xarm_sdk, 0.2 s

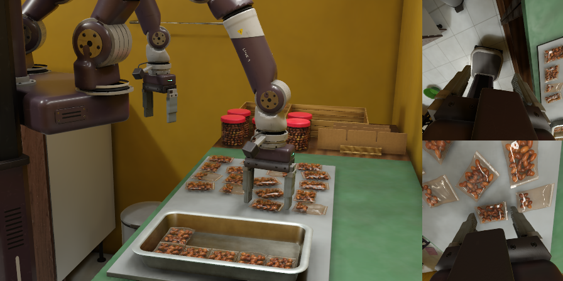R 233 -535 831, -1 1 -100, 39 -92 -1, 78. L 349 -32 919, 0 0 -100, 0 -100 0, 94. Base. Camera -606 -1205 1248, 68 68 -26, 71 -70 1
right.set_servo_cartesian([233.4, -535.0, 831.3, -179.2, 0.1, 22.8])
right.set_gripper_position(704)
left.set_servo_cartesian([349.3, -32.0, 918.9, -179.9, 0.1, 0.0])
left.set_gripper_position(850)
base.move(0.0, 0.0, 0.0)

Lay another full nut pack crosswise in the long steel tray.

right.set_servo_cartesian([232.9, -534.6, 826.0, -179.6, 0.0, 22.8])
left.set_servo_cartesian([349.3, -31.5, 918.8, -179.9, 0.1, 0.0])
